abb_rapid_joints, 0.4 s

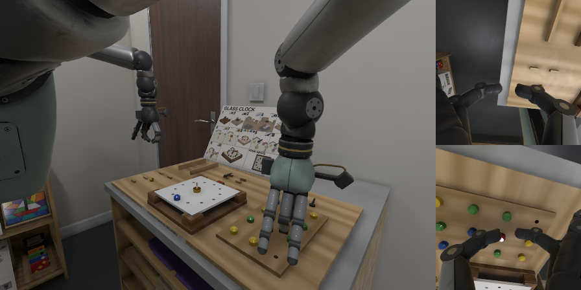R joints 120 53 -128 120 -69 10 -46, 452 -289 55, -1 2 -100, -95 -31 1, 19, tips 0 -19 129, 23 100 131, 0 17 131, -23 102 129. L joints 133 51 -135 113 -71 20 -122, 485 323 126, 0 -1 -100, 7 -100 1, 18, tips 0 19 129, 23 -103 129, 0 -17 130, -23 -102 129. Torso joints 706. Base. Camera 93 -452 303, 69 69 -22, 71 -71 0
T_ROB_R: MoveAbsJ [119.9,53.0,-128.3,119.5,-69.2,9.7,-46.1], vmax, fine, tool0;
T_ROB_R: g_MoveTo 18.6;
T_ROB_R: Set_thumb [0.0,-19.2,128.8];
T_ROB_R: Set_index [23.0,100.1,131.4];
T_ROB_R: Set_middle [0.0,17.0,130.7];
T_ROB_R: Set_ring [-23.0,102.5,129.2];
T_ROB_L: MoveAbsJ [133.2,51.0,-135.0,112.7,-71.4,20.3,-121.6], vmax, fine, tool0;
T_ROB_L: g_MoveTo 18.0;
T_ROB_L: Set_thumb [0.0,19.1,129.0];
T_ROB_L: Set_index [23.0,-102.6,129.0];
T_ROB_L: Set_middle [0.0,-16.6,130.2];
T_ROB_L: Set_ring [-23.0,-102.3,129.3];
Set_torso [705.5];
Set_base [0.0,0.0,0.0];

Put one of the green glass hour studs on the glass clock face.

T_ROB_R: MoveAbsJ [118.0,53.3,-129.5,118.0,-68.1,7.3,-50.3], vmax, fine, tool0;
T_ROB_R: g_MoveTo 18.2;
T_ROB_R: Set_thumb [0.0,-19.4,128.8];
T_ROB_R: Set_index [23.0,102.8,128.9];
T_ROB_R: Set_middle [0.0,17.0,130.6];
T_ROB_R: Set_ring [-23.0,101.7,129.5];
T_ROB_L: MoveAbsJ [133.2,51.0,-135.0,112.8,-71.5,20.3,-121.5], vmax, fine, tool0;
T_ROB_L: g_MoveTo 17.9;
T_ROB_L: Set_thumb [0.0,19.0,129.0];
T_ROB_L: Set_index [23.0,-102.7,128.9];
T_ROB_L: Set_middle [0.0,-16.1,130.4];
T_ROB_L: Set_ring [-23.0,-102.9,128.7];
Set_base [-0.1,0.0,0.0];
